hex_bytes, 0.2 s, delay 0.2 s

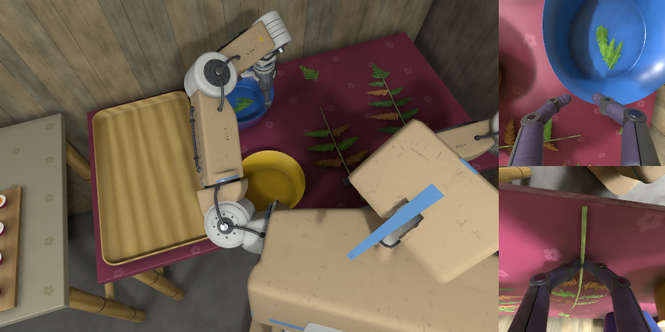R 259 932 460, -15 91 39, -94 0 -35, 0, tips 0 -8 145, 0 8 146. L 0 833 700, 0 100 9, -19 -9 98, 30, tips 0 23 146, 0 -23 147. Base. Camera 949, -5 88 48, 100 6 0

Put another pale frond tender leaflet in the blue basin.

800800800800800800FFF8008008008008008005FB6E382986080987BC43800800800800800800800800800
